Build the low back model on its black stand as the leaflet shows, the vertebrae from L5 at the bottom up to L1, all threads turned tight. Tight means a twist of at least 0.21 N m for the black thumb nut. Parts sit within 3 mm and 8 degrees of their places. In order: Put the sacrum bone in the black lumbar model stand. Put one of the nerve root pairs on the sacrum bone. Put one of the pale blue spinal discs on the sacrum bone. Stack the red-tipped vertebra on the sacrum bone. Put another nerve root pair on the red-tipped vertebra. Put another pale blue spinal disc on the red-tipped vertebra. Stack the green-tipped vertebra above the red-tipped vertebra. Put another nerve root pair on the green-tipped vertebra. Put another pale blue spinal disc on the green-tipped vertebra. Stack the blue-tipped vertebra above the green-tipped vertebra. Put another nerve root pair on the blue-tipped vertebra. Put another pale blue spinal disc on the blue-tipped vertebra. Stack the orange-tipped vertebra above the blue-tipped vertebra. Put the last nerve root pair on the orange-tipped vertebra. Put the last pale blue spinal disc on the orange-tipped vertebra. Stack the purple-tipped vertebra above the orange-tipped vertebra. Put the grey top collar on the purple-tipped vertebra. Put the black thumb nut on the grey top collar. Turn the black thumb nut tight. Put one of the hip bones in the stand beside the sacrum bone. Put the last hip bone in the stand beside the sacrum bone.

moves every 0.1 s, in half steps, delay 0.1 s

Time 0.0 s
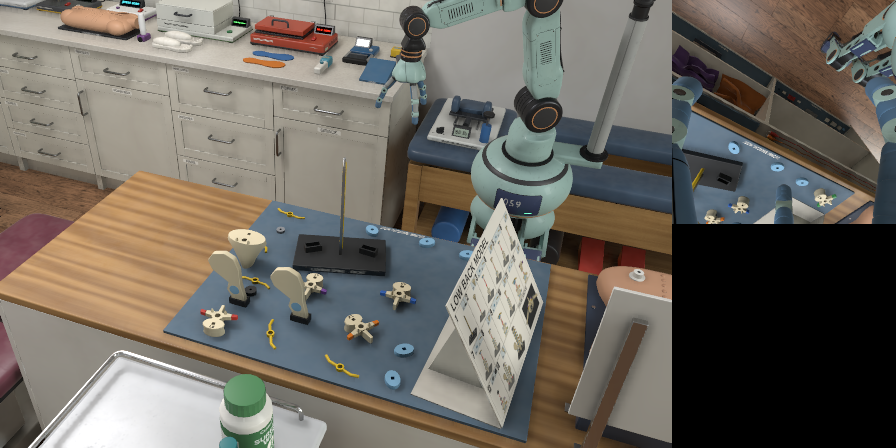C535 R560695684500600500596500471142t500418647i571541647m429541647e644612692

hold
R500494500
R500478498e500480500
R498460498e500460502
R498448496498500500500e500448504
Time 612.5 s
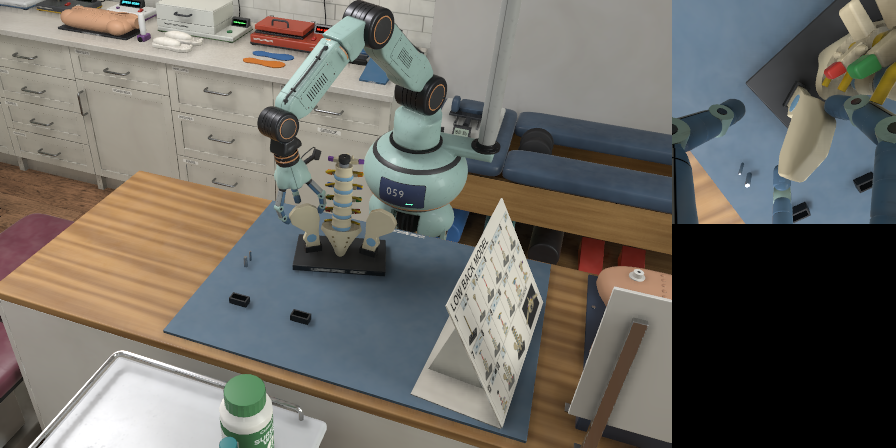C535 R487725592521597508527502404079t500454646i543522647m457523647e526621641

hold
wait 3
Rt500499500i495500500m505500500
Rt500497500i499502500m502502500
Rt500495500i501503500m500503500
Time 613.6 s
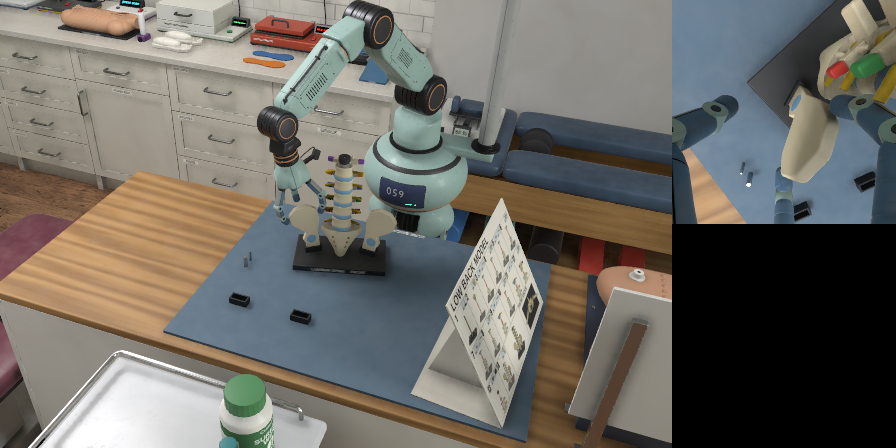C535 R486725592521597508527502404090t500447647i546526647m454526647e525621642

R496500500m498501500
R496500500
R496500500t500498500i502501500m498501500
hold
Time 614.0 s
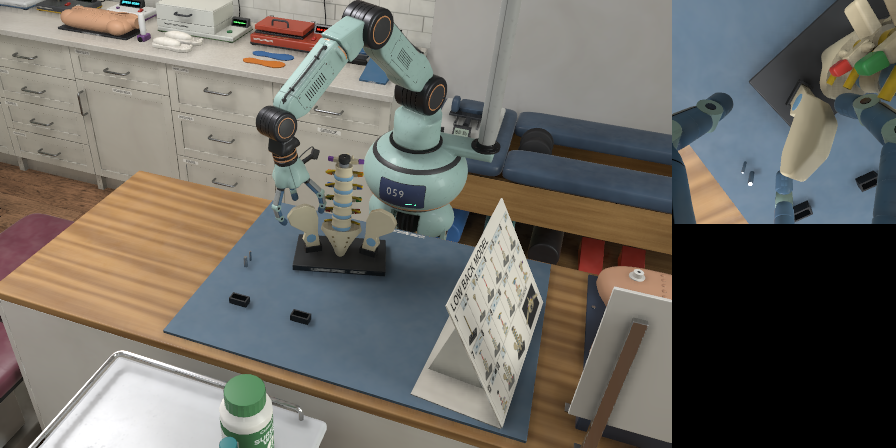C535 R485725592521597508527502404097t500444647i548528647m451528647e525621642

hold
hold
hold
R494480497
R488458497
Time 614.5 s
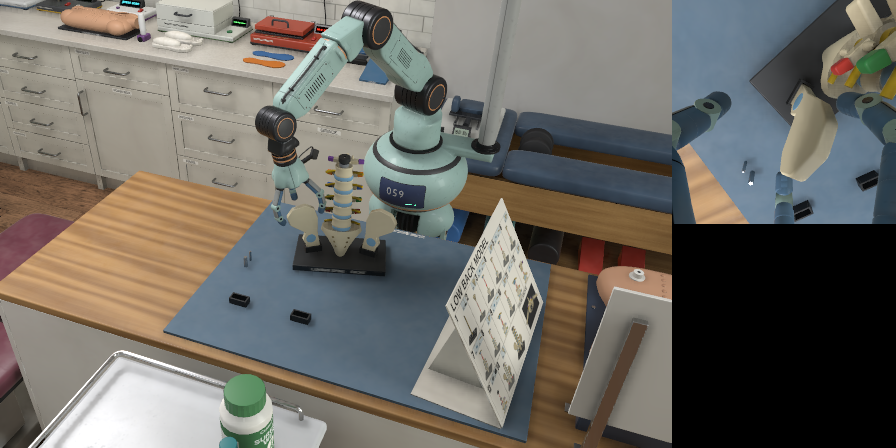C535 R485725592521597508527502404100t500442647i550529647m450529647e525622642

R484442498
R483436504
R480438534
R479444568
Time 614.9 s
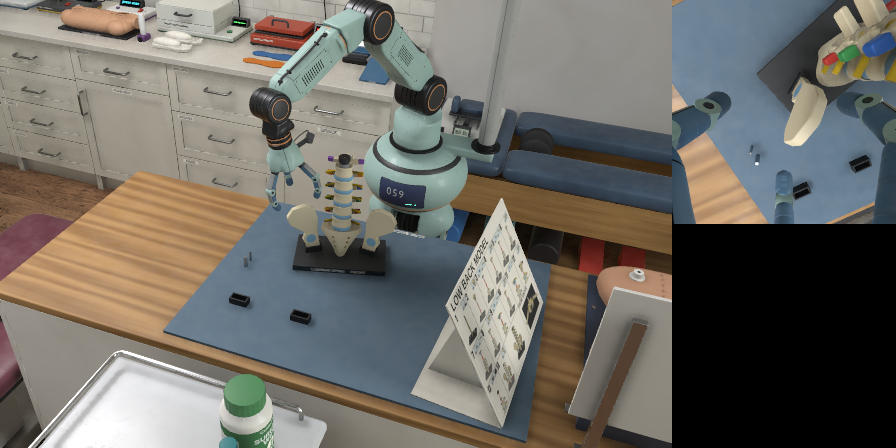C535 R482712593521598508527502404100t500442647i550529647m450529647e526619644

R482450591
R488452597
R493456598
R498462594
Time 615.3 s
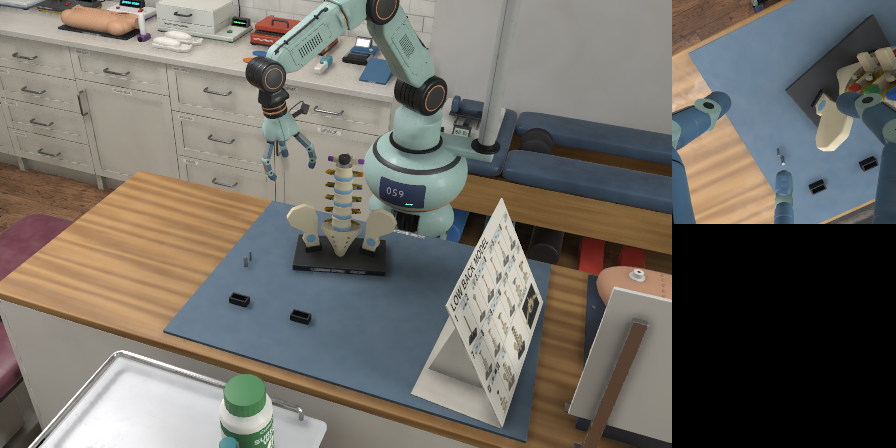C535 R478701612521598507526501404100t500442647i550529647m450529647e529610655

R502472575
R502480553
R501490526
R501496508
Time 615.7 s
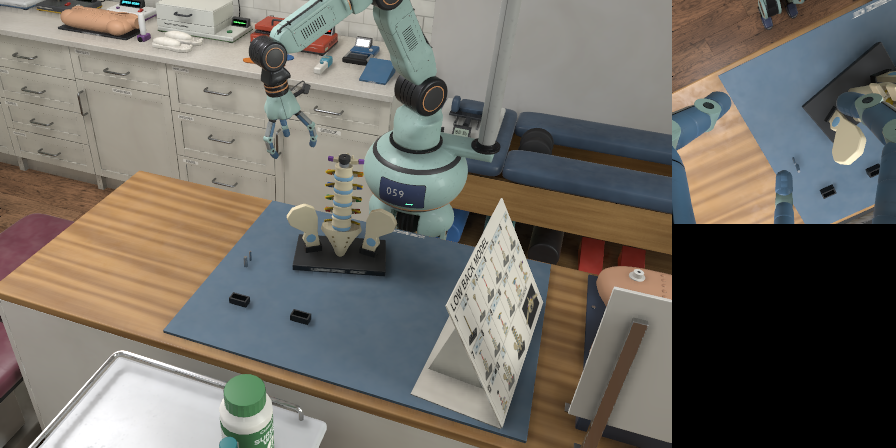C535 R478695627521598507527501404100t500442647i550529647m450529647e534604665

hold
hold
hold
hold
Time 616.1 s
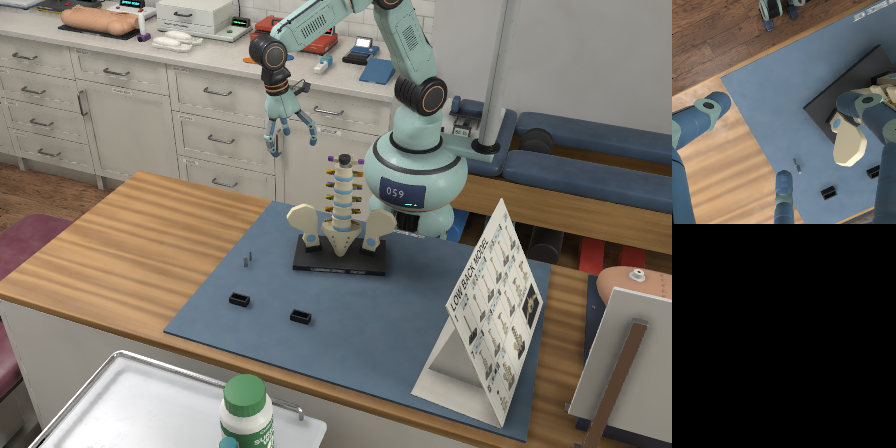C535 R479695627521597508527502404100t500442647i550529647m450529647e534603665

hold
hold
hold
hold
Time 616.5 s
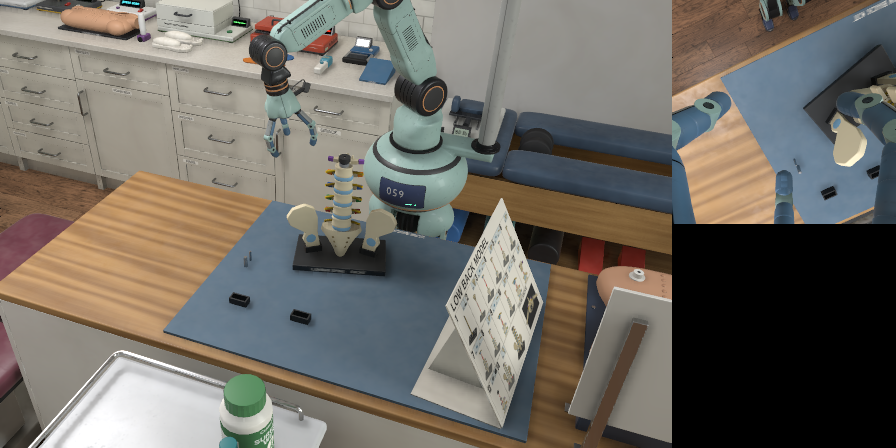C535 R479695627521597508527502404100t500442647i550529647m450529647e534603665

hold
hold
hold
hold
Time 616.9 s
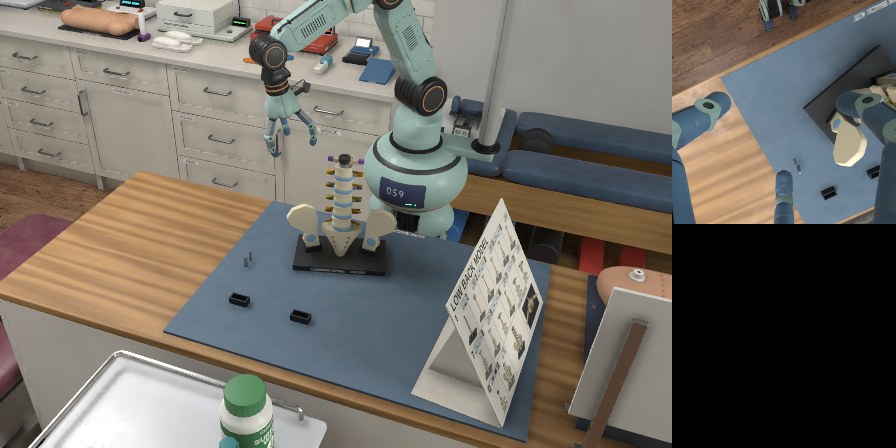C535 R479695627521597508527502404100t500442647i550529647m450529647e534603665

done
